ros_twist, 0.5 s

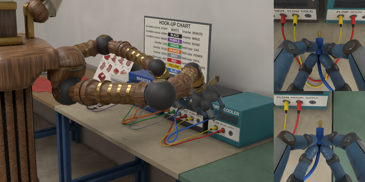R 732 -450 200, 56 2 -83, -57 -72 -40, 10, tips 0 -19 178, 18 2 179, 5 10 173, -10 -6 174. L 729 -240 200, 64 2 -77, 56 -70 44, 14, tips 0 20 179, 21 3 180, 5 -13 176, -10 4 173. Base. Camera -654 -1709 821, 58 77 -26, 80 -60 1

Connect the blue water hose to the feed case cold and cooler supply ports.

right_twist: {linear: {x: 0.138, y: 0.048, z: -0.165}, angular: {x: 0.00, y: 0.08, z: 0.04}}
right_gripper: {position: 0.000}
right_thumb: {thumb_x: 0.000, thumb_y: 0.000, thumb_z: 0.000}
right_index: {index_x: 0.000, index_y: 0.000, index_z: 0.000}
right_middle: {middle_x: 0.000, middle_y: 0.000, middle_z: 0.000}
right_ring: {ring_x: 0.000, ring_y: 0.000, ring_z: 0.000}
left_twist: {linear: {x: 0.142, y: 0.078, z: -0.161}, angular: {x: 0.00, y: 0.20, z: 0.01}}
left_gripper: {position: 0.000}
left_thumb: {thumb_x: 0.000, thumb_y: 0.000, thumb_z: 0.000}
left_index: {index_x: 0.000, index_y: 0.000, index_z: 0.000}
left_middle: {middle_x: 0.000, middle_y: 0.000, middle_z: 0.000}
left_ring: {ring_x: 0.000, ring_y: 0.000, ring_z: 0.000}
cmd_vel: {linear: {x: 0.000, y: 0.000}, angular: {z: 0.000}}
